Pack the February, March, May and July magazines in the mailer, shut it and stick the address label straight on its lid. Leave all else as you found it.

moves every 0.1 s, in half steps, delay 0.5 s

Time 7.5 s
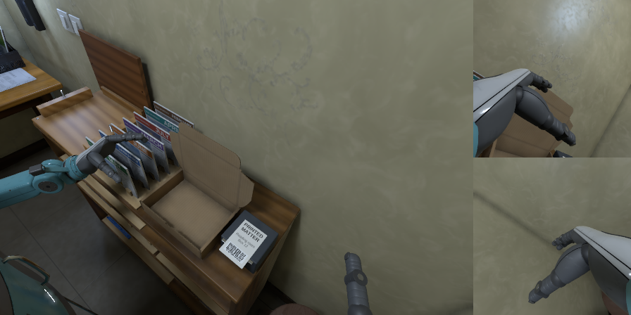C546 R546572268553510585580528447096t515488623i521606624m504606625e508627213 L437613354593492463469537413096t515512623i521394624m504394625e320644329

hold
R498494499e494504521 L500494500
R498478499e482502555 L498478499e500482500
R498460499501500498500e473490576 L498462499e500468500
R498450499e471476582 L498452499e503462500
R498450499e472466577 L500450500e504464498
R502456501e469464568 L500454500500500500500e504464498
R502460501e464464564 L502460501e501464498
R502470501e456470562 L502470501e498460499
R502486504e453482559 Le496468502
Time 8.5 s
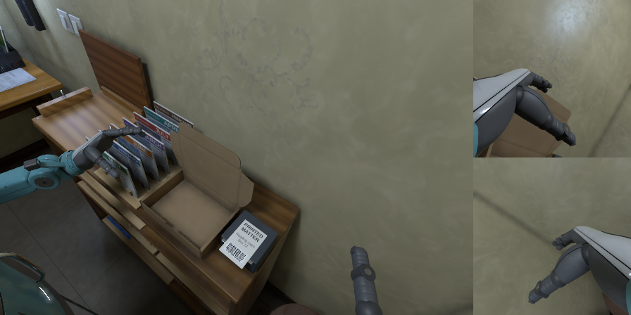C546 R546566267552509585580528447096t515488623i521606624m504606625e505627223 L437606353593492463469538413096t515512623i521394624m504394625e320641329

R502500504499500502500e469494539
Re490498515
R501500498
L500498500
hold
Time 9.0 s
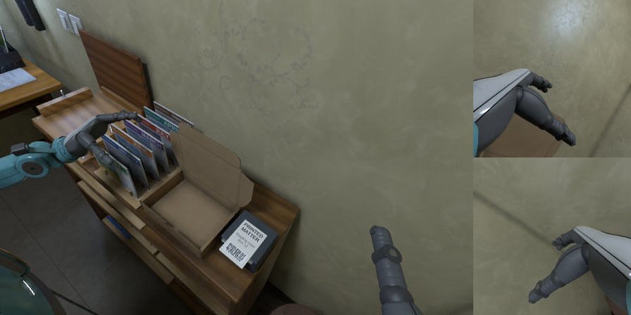C546 R546555267552509585580528447096t515488623i521606624m504606625e496618242 L437596354593492463469538413096t515512623i521394624m504394625e320631329

B496506501
B487518503
B478529506
B474535507
B475534506
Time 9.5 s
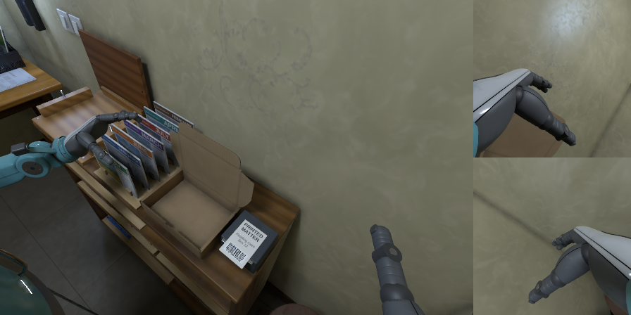C546 R546556267552510585580528447096t515488623i521606624m504606625e492617247 L437596354593492463469538413096t515512623i521394624m504394625e320628329

B482525505
B492511502
hold
hold
hold
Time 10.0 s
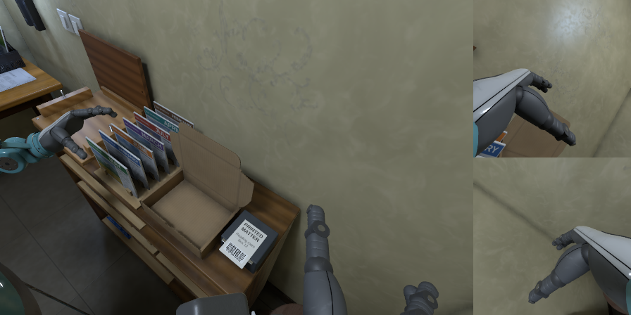C546 R529555273551510586581528449096t515488623i521606624m504606625e478617251 L419596357593492465470538412096t515512623i521394624m504394625e305628331

hold
hold
hold
L510508519502500507500t500498501i500502501m500502500
L517516543504502517500t500493501i500507501m500508500
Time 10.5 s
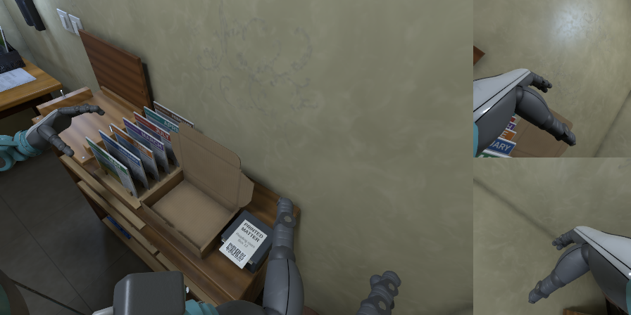C546 R524556275550510586581528449096t515488623i521606624m504606625e470617253 L414596358594492465471538412096t515512623i521394624m504394625e296628332

L524524565506502524500t500489501i500511501m500512500
L529528571507502526500t500487500i500513500m500512500
L522520552506500521500t500488500i500511500m500512500
L508508528504500511500t500488500i500511500m500512500
L502504510t500486500i500512500m500512500
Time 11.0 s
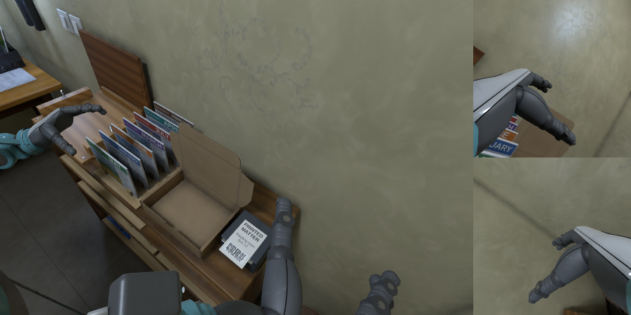C546 R524556275550510586581528449096t515488623i521606624m504606625e471617253 L415597361594496465469538413096t515511623i521396625m504395625e297628333

Lt500487500i500511500m500512500
Lt500489500i500512500m500512500
Lt500491500i500512500m500512500
Lt500491500i500513500m500512500
Lt500491500i500506500m500505500
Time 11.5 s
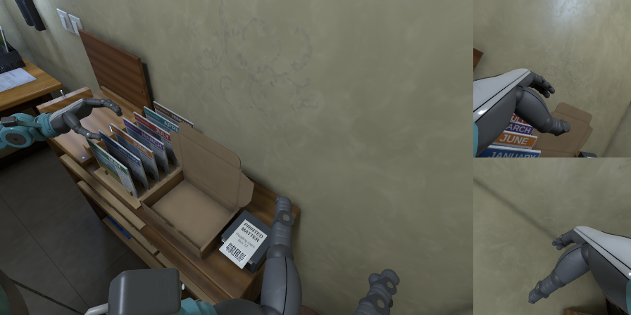C546 R524556275550510586581528449096t515488623i521606624m504606625e470617253 L419603374592513464462536415063t515492624i521415626m504414625e298619349

Lt500497500i500505500m500505500
Lt500497500
Li500503499m500502499
L500500503500498500500t500491498i500506498m500503499
L502504517503496503500t500498500i500501500m500501500
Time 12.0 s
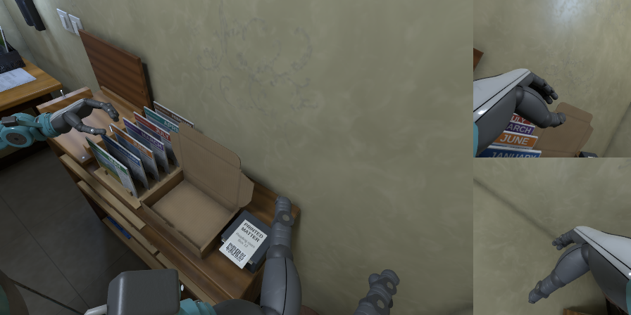C546 R524556275550510586581528449096t515488623i521606624m504606625e470617253 L419603374592513464462536415028t515476624i521433626m504433625e298618350

L505508541508490506500t500495499i500503500m500502500
L508512569512484510500t500502501i500497501m500499501
L508516593516478516500m500499500e536516510
L509518614517474520500e548520511
L506520630518470523500e558520515
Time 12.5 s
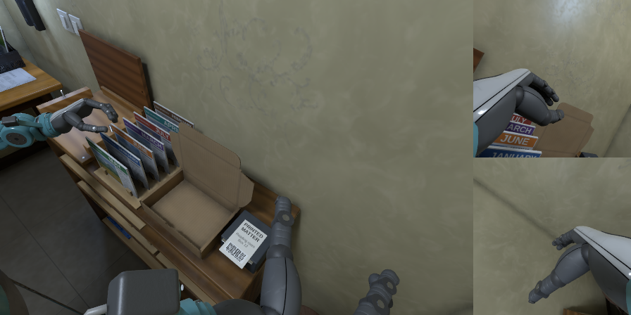C546 R524556275550510586581528449096t515488623i521606624m504606625e470617253 L419603375593513465463536414016t515469624i521439624m504437625e299619349

L501522642515468526500i500499500e567516520
L499526645511470530500e577514523
L498530639507472532500e586508525
L501532626501478533500e593498526
L507532607496486533500e596488528
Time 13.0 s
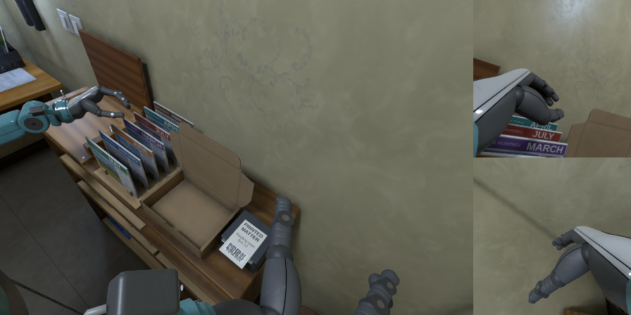C546 R524556275550510586581528449096t515488623i521606624m504606625e470617253 L422607399595529485473543414018t515470624i521437625m504436625e306621352

L517532582490494534500e598478530
L529532556487504531500e598470527
L540528531487512528500e592460525
L550520505488520524500e584454521
L556510487486526520500e574450518
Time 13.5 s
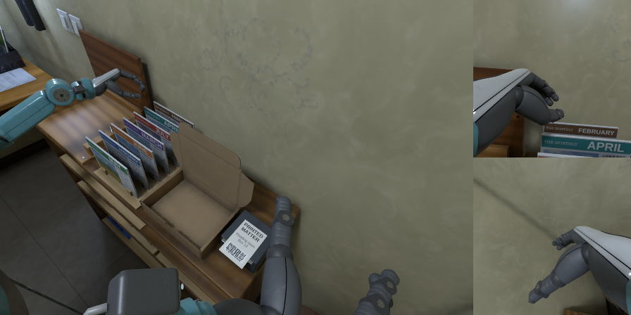C546 R524556275550510586581528449096t515488623i521606624m504606625e470617253 L421616436584554508480542412019t515470625i521436625m504436625e326622360

L556504474489528517500e567450514
L554498467491528514500e555454509
L546494463492526509500e545460506
L535492467495522506500e533468504
L525492476497516503500e522476502
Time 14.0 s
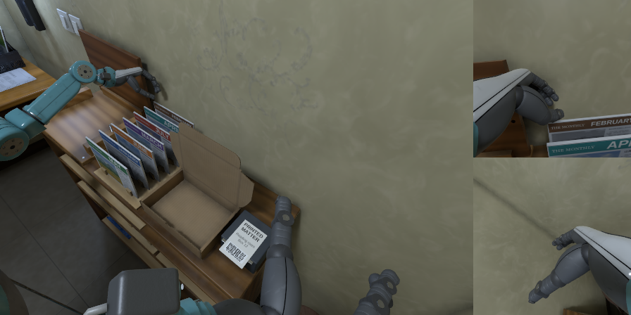C546 R524556275550510586581528449096t515488623i521606624m504606625e470617253 L431624445567574492462525411019t515470625i521436625m504436625e351613367

L513496487499510502500
L505498494
hold
hold
L499502502
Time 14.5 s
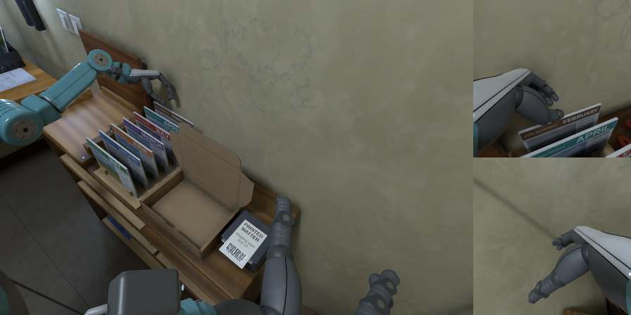C546 R524556275550510586581528449096t515488623i521606624m504606625e470617253 L443623435555578471439514422019t515470625i521436625m504436625e366601369

L499516502500498500500
L499532502500496500500
L503552500499496502500
L508562496
L511556493500498500500
L508544494
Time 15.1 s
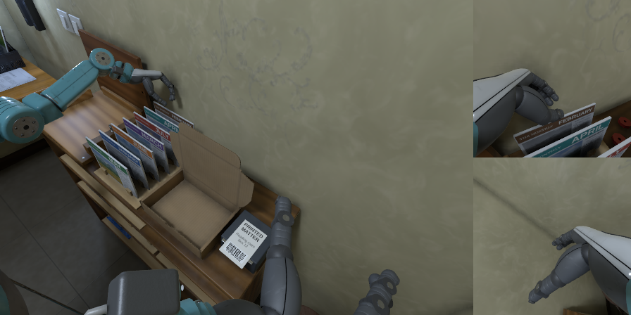C546 R524556275550510586581528449096t515488623i521606624m504606625e470617253 L444623434555578470438514423019t515470625i521436625m504436625e366600369

L504524495
hold
hold
hold
hold
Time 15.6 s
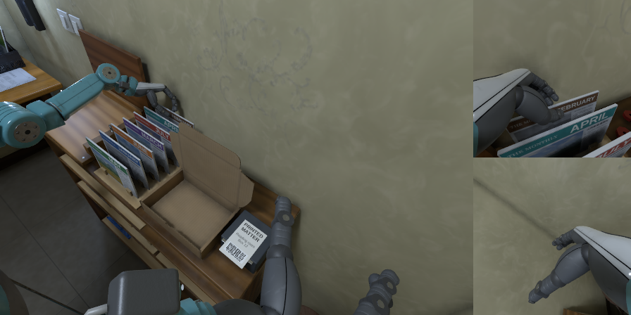C546 R524556275550510586581528449096t515488623i521606624m504606625e470617253 L445635433555578471440513421019t515470625i521436625m504436625e367603367

L502500501t500497500i500503500m500502500
Lt500494500i500505500m500504500
Li500505500m500504500
Lt500495500i500505500m500505500
Lt500495500i500505500m500505500
Lt500495500i500506500m500505500
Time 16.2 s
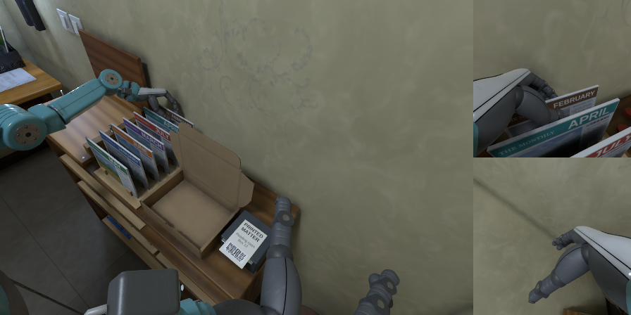C546 R524556275550510586581528449096t515488623i521606624m504606625e470617253 L445638433555578471440513421019t515470625i521436625m504436625e367604367

Lt500495500i500506500m500505500
Lt500500499i500501499m500505500
Lt500498499i500502499m500503500
Lt500489497i499507498m500501499
Lt501482494i499512496m500503497
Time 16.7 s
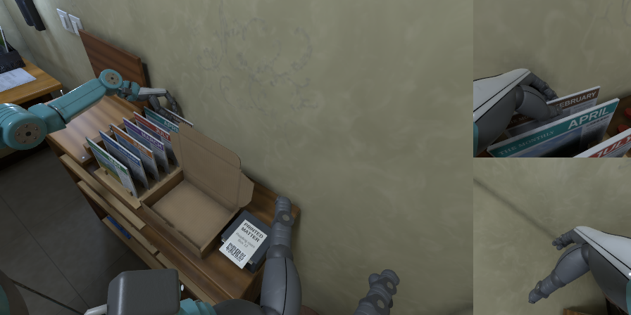C546 R524556275550510586581528449096t515488623i521606624m504606625e470617253 L446638433555578471440514421004t515462625i521443626m504443625e367603367

Lt502478492i499515495m500505497
L500498500i499515494m500506497
L500484500
L500464500
L499430502
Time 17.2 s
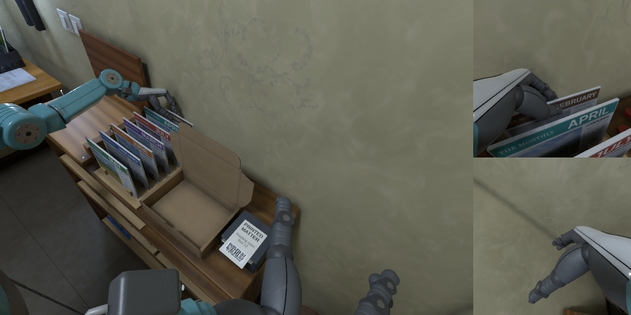C546 R524556275550510586581528449096t515488623i521606624m504606625e470617253 L446638433555578471440514421001t515461625i521445626m504446626e367603367

L498408499
L500394500
L500392500
L497390497
L492400491
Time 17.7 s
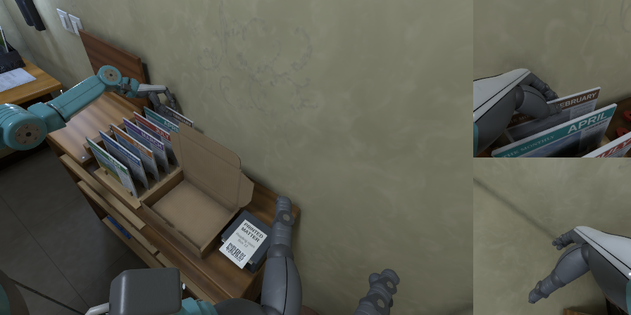C546 R524556275550510586581528449096t515488623i521606624m504606625e470617253 L446633433555578471440513421000t516460625i522446626m504446625e367603367

L481422473
L463448454
L446474434
L436492420
L437500413
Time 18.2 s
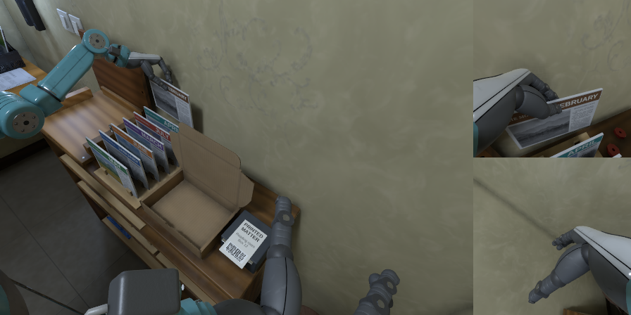C546 R524556275550510586581528449096t515488623i521606624m504606625e470617253 L445605432555578472440514421000t515460625i522446626m504445625e367597370

L445502410500502497500
L474504410503502497500
L503504412504500495500
L536504413507500495500e519540456
L559504411508502494500
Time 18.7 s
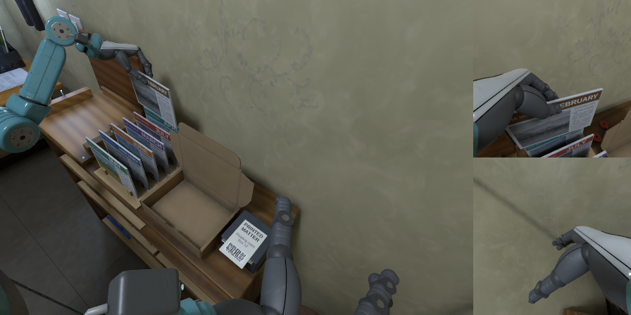C546 R524556275550510586581528449096t515488623i521606624m504606625e470617253 L433595417555579472441514421000t515460625i522446626m504445625e360607368

L567504410509500492500
L569502412511500491500e514522468
L569502412511500491500e503512484
L568504413511500491500e505508488
L566508415511500491500e504504493
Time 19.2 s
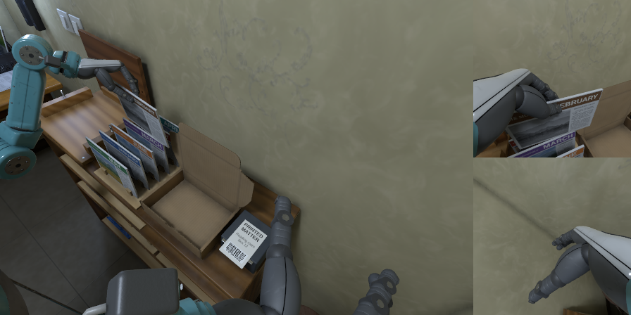C546 R524556275550510586581528449096t515488623i521606624m504606625e470617253 L433596393559577476441520422000t515460625i522446626m504445625e356621358

L562516419511500491500e500502497
L552540431512500489500e493518481
L542564444515500489500e478532471
L533584457516500487500e461536465
L527594465517500486500e456540456
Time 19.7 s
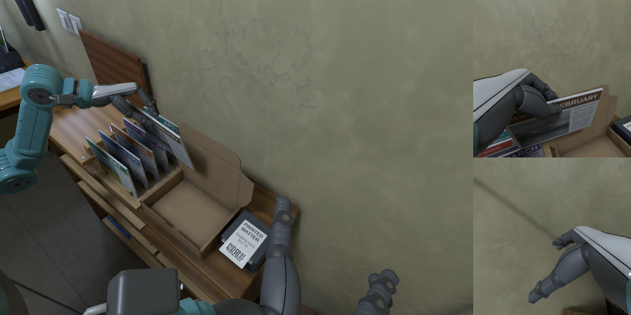C546 R524556275550510586581528449096t515488623i521606624m504606625e470617253 L452597370565574484444533424000t515460625i522446626m504445625e361626350

L522592471516502487500
L519576474515502489500e473528457
L511550483509500492500e484512479
L505526491504500495500t502480492m501507496e491504495
L501510498e497500503
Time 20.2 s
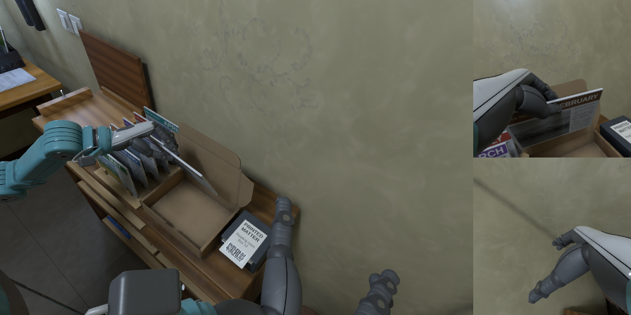C546 R524556275550510586581528449096t515488623i521606624m504606625e470617253 L464612354572569494449548429000t515460625i522446626m504445625e357631345

Le500500503
hold
hold
hold
hold
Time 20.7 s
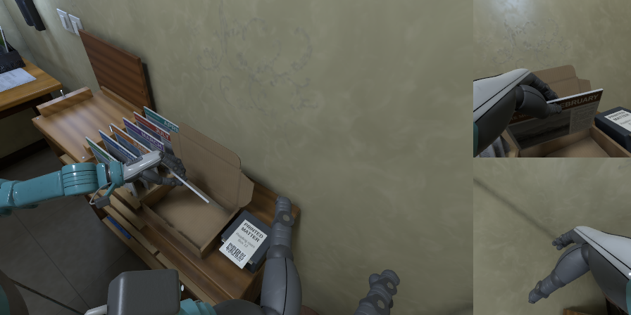C546 R524556275550510586581528449096t515488623i521606624m504606625e470617253 L468627349577564499452558434000t515460625i522446626m504446625e351638337

L502498501
hold
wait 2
L503516505500498500500
L510534513498496499500
L516552521496494499500
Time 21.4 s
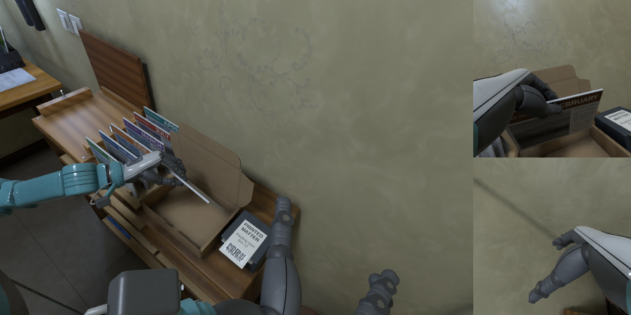C546 R524556275550510586581528449096t515488623i521606624m504606625e471617253 L468627350577564499452558434000t515460625i522446626m504446625e351637337

L519562524494494498500
L517556520494496498500
L510538513497496500500
L504518508
hold
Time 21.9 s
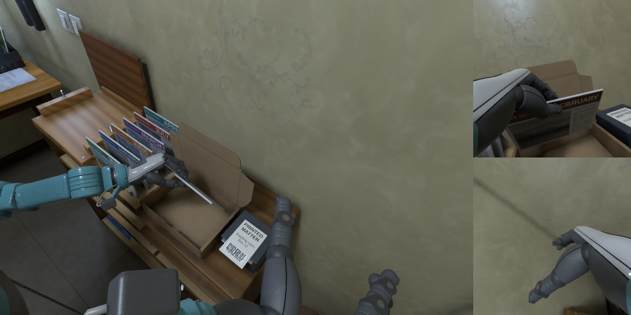C546 R524556275550510586581528449096t515488623i521606624m504606625e471617253 L469632352577563500454557432000t515460625i522446626m504446625e351638335

hold
hold
hold
hold
L501498498
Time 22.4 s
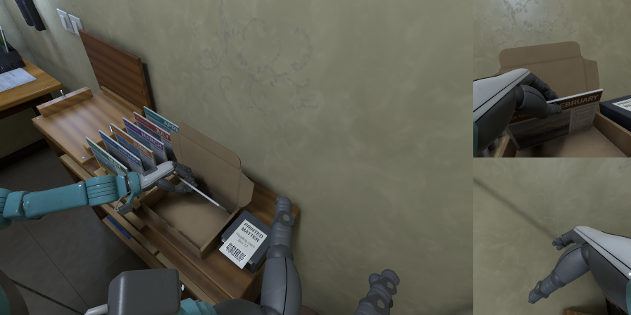C546 R524556275550510586581528449096t515488623i521606624m504606625e471617253 L473642356578563501456555429000t515460625i522446626m504446625e353640330

hold
hold
hold
L498502496t502490497i499508497m500503499
L494506492t501500500i500501500m500501500
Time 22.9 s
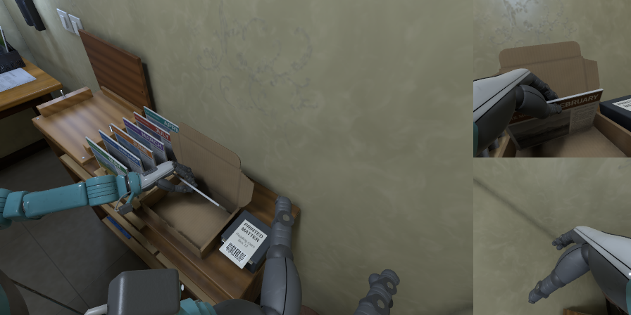C546 R524556275550510586581528449096t515488623i521606624m504606625e471617253 L473642356578563501456555429000t515460625i522446626m504446625e353640330

L489510488500502500500t500501500i500499500m500499500
L487516484499504502500t500501500i500498500m500498500e482502503
L484528482498506506500t500501499i500498499m500498499
L480538480495508512500t500502500i500497500m500497500
L478544476489508517500t499508499i500492500m500492500
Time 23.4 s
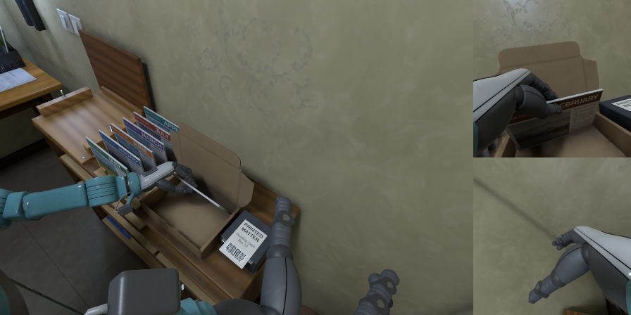C546 R524556275550510586581528449096t515488623i521606624m504606625e471617253 L472643355578563501456555429000t516461625i522446626m504445625e353640330

L478546476480506520500t499512499i499490500m500490500
L481544476474504522500t500511498m500493500
L482536477472502521500t500508499i499496499m500497500
L484520479477500518500
L487504484483500514500t500501500
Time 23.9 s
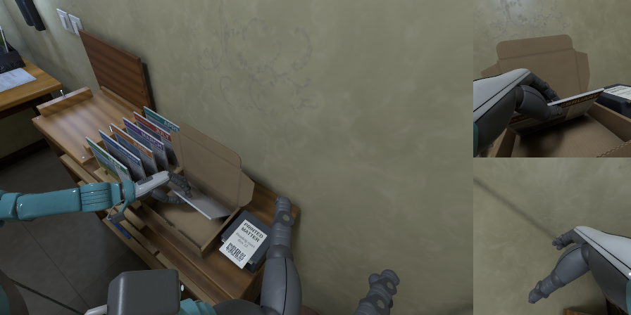C546 R524556275550510586581528449096t515488623i521606624m504606625e470617253 L468650350574567495449550430007t515465625i522443626m504442625e349640331

L492496488491500508500t501498500
L495494493496500505500t501496501
Lt500495501
hold
Lt500498500
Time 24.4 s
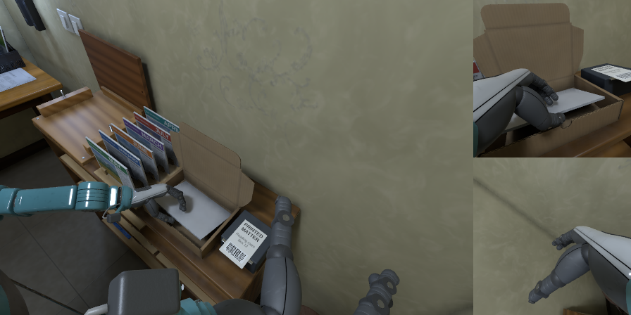C546 R524556275550510586581528449096t515488623i521606624m504606625e470617253 L463659343561576478441524423029t515477623i521434625m504434625e346639334

hold
L500498500t500498500i500502500m500502500
L497486500t500497500i500501500m500501500e497496510
L490470502t501492498i500504499m500502499e494494516
L484450507500498500500t500499500i500499500m500501500e495492519
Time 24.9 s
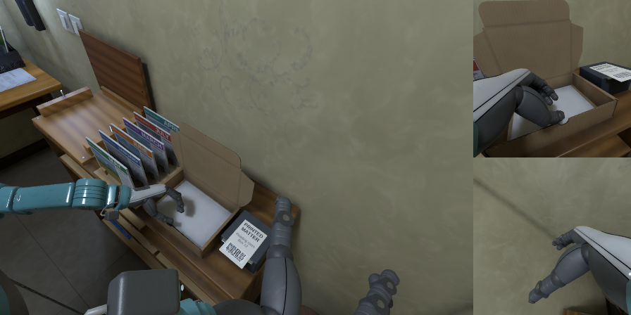C546 R524556275550510586581528449096t515488623i521606624m504606625e470617253 L462658342558578476441520422024t515473624i521434625m504434625e347639335

L479432519500496503500t500495499i500503500m500502500
L473424535499490507500t499503501i500500501m500500501
L468422551500486513500t500499500i500501500m500501500
L465424564500484516500t500503501i500499500m500499500
L464426571500482516500
L460438576500486513500e503464549
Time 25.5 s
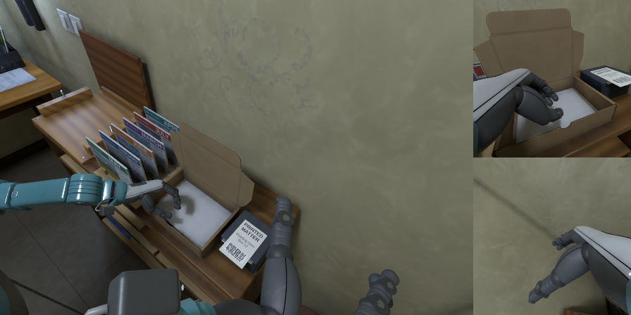C546 R524556275550510586581528449096t515488623i521606624m504606625e470617253 L460652343559578476441520422016t516467623i521436625m504436625e346638338

L455452582499492507500e480466551
L450470588499502502500t500501500e453470547
L446484593497508497500m500501500
L443492596497510495500
L443498596498512493500
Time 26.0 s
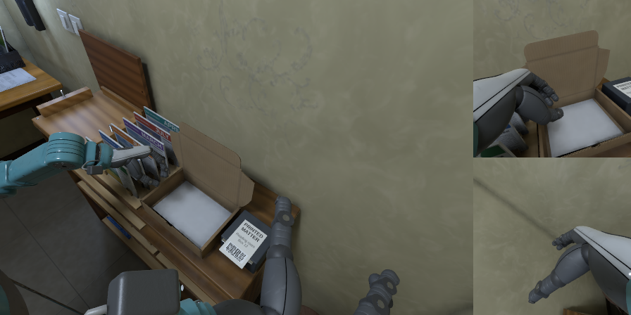C546 R524556275550510586581528449096t515488623i521606624m504606625e470617253 L451631357553583483450514415018t515469624i521436625m504436625e349632348

L443502596498512493500
L445506594497510495500
L452512588497508495500
L463520576499508494500
L479524550500506497500
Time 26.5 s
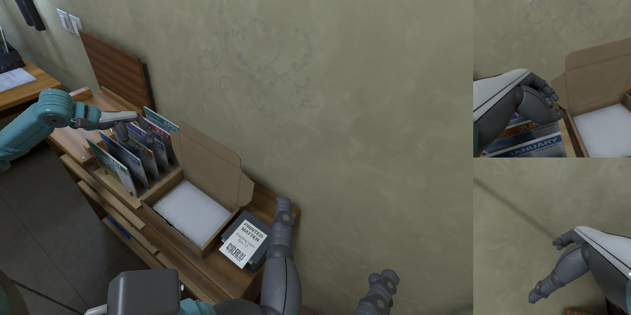C546 R524556275550510586582528449096t515488623i521606624m504606625e470617253 L437624381551584480448512415019t515470625i521436625m504436625e336623360

L491524526
L499516510500500500500
hold
hold
hold
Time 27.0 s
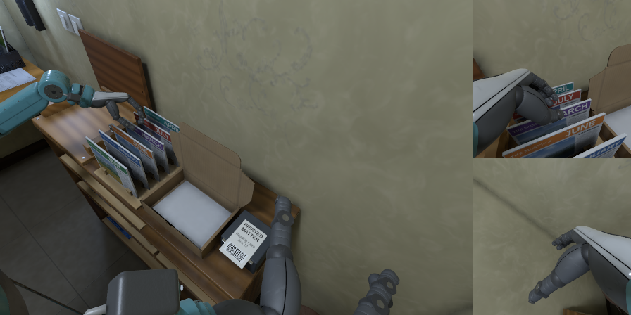C546 R524556275550510586582528449096t515488623i521606624m504606625e470617253 L424626405554580474441513420019t515470625i521436625m504436625e324616364

L504516495
L508530494
L512542492
L512544492
L508528494
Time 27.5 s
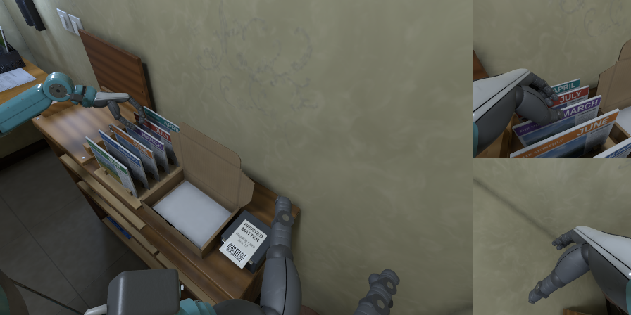C546 R524556275550510586581528449096t515488623i521606624m504606625e470617253 L423629408554580473440514421019t515470625i521436625m504436625e324616364

L503510497
hold
hold
Lt500497500i500502500m500502500
Lt500494500i500504500m500505500
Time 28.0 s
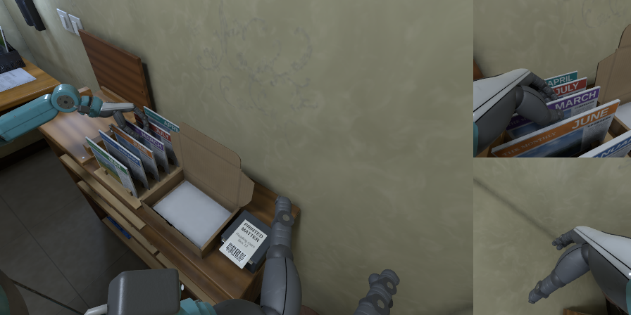C546 R524556275550510586581528449096t515488623i521606624m504606625e470617253 L425638406554580473440513421019t515470625i521436625m504436625e325619362

hold
Lt500495500i500504500m500505500
Lt500495500i500504500m500505500
Lt500495500i500504500m500505500
Lt500495500i500505500m500505500
Lt500499500i500505500m500501500
Lt500498499i500502500m500501499
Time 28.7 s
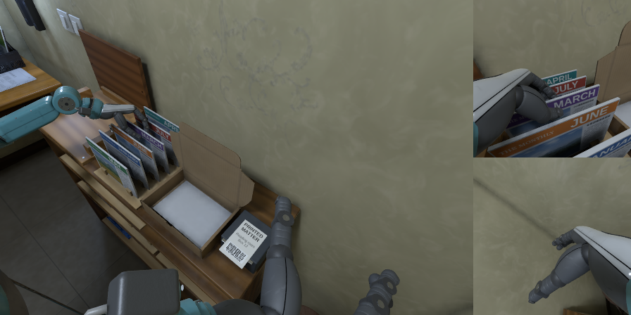C546 R524556275550510586581528449096t515488623i521606624m504606625e470617253 L425639406554580473440514421011t515466625i521439625m504440625e325620362

Lt500490497i500503498m500503498
Lt501483494i500507497m500505498
Lt502479492i499511495m501507497
L500498500
L500484500
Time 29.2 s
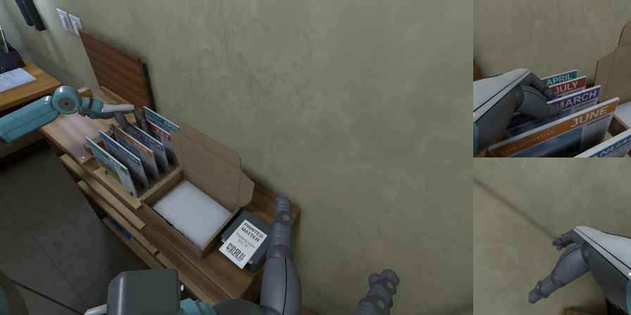C546 R524556275550510586581528449096t515488623i521606624m504606625e470617253 L425638406554580473440514421002t515462625i521444626m504445626e325620362

L500464500
L500434500
L500408500
L500394500
L500390500
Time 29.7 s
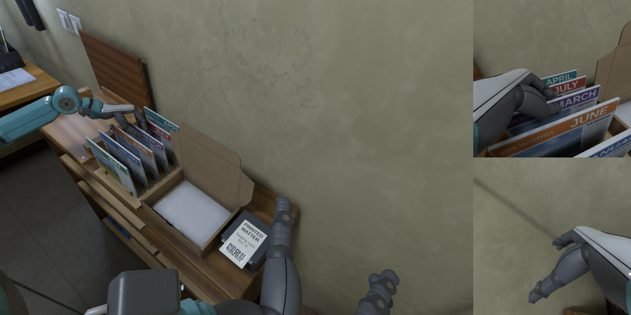C546 R524556275550510586581528449096t515488623i521606624m504606625e470617253 L425639406553580473440513421000t515459624i521444625m504445626e325620362

L498392499
L499398492
L508422475503500497500
L519450456504500495500
L538476433505500494500
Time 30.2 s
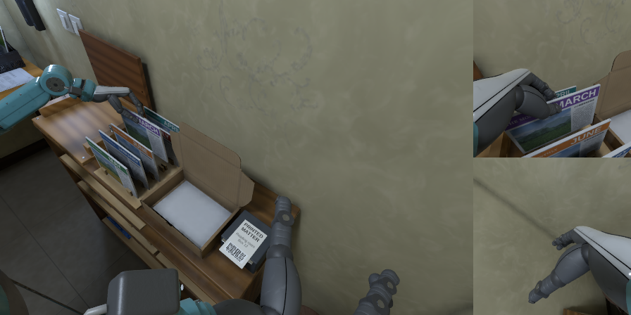C546 R524556275550510586581528449096t515488623i521606624m504606625e470617253 L425620406554580473440514421000t515459624i521445625m505445626e326614367

L555492418509500492500
L566502412511500491500
L569504412511500491500
L569504412511500491500
L568502413511500491500
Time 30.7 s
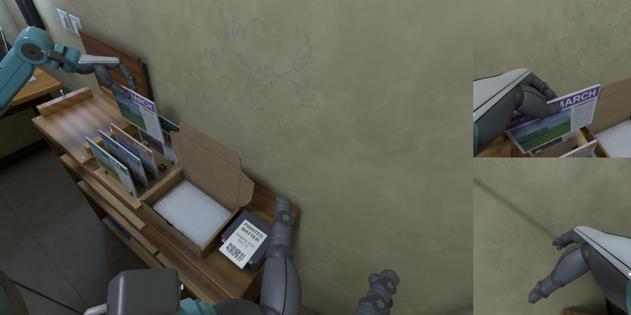C546 R524556275550510586581528449096t515488623i521606624m504606625e470617253 L427597401555580475441516421000t515459624i521444625m505445626e331606372

L568504413511500491500
L565510416512498492500
L557528425513498490500
L548550436515500489500e519540456
L538576451516500487500e493548452
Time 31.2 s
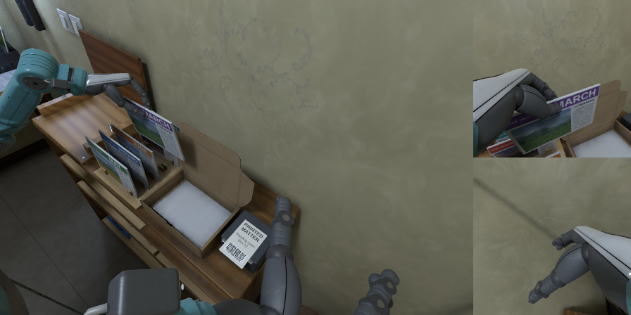C546 R524556275550510586581528449096t515488623i521606624m504606625e470617253 L444597378561577482443527423000t515459624i521444625m505445625e344613368

L528592463517500486500e475554445
L524594468516500487500e471552442
L520586473515500489500e477544444
L515564479511500491500e483532457
L507540488508500494500
